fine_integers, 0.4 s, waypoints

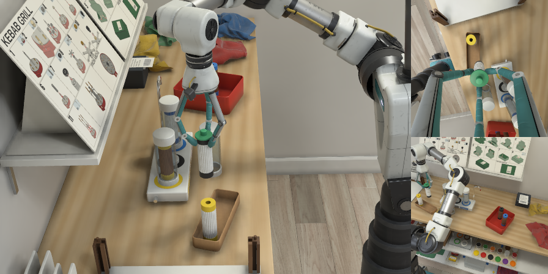R 517 101 232, 0 0 -100, 74 -67 0, 30, tips 0 -22 198, 18 11 199, -19 10 199. Base. Camera 401 1331 1042, 8 -84 -54, -100 -6 -5
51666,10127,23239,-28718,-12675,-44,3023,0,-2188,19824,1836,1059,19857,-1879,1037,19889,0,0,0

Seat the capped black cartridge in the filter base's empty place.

58878,-1851,32099,-29684,-10348,79,1541,0,-1319,19585,595,329,19474,-617,325,19506,-4,1,0
